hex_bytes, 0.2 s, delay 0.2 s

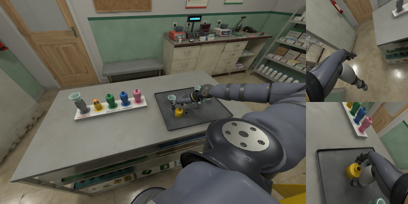R 172 533 458, 0 100 0, -85 0 53, 60, tips 15 10 124, 24 85 126, 7 84 125, -10 40 66, -21 39 60. L -578 285 -183, 0 100 0, 65 0 -76, 96, tips 15 12 123, 21 -106 124, 4 -106 125, -13 -107 122, -28 -104 102. Base. Head -41 45. Camera 580, 0 70 71, 100 0 0

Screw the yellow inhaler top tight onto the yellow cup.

80080080080080080081F8018218008007D78008007DD800800800800800800800800800800800800800000800800800800800800800800800800800800800800800800800800800800
